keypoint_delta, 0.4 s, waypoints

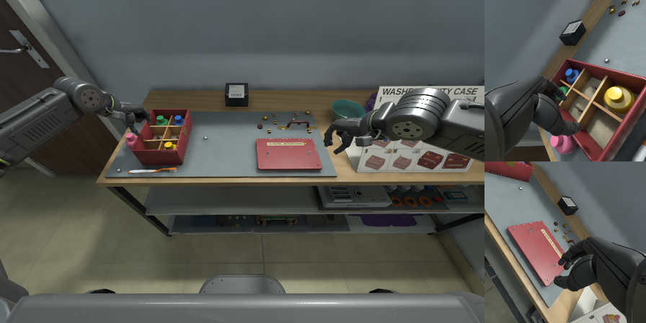R 260 368 340, 0 100 0, -34 0 94, 19, tips 12 24 105, 20 55 106, 6 55 106, -9 34 55, -18 33 50. L -345 406 466, -1 100 -1, -32 -1 -95, 30, tips 12 -11 104, 13 -69 105, 5 -37 62, -8 -34 56, -17 -33 50. Base. Head 0 52. Camera 1312, 0 79 61, 100 0 0

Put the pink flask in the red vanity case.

R500500500499500504502500496t500500500i501500500m500501500r500500499l500500500 L410513528529500495474500507t500500500i500500500m500500500r500500500l500500500 B500500500
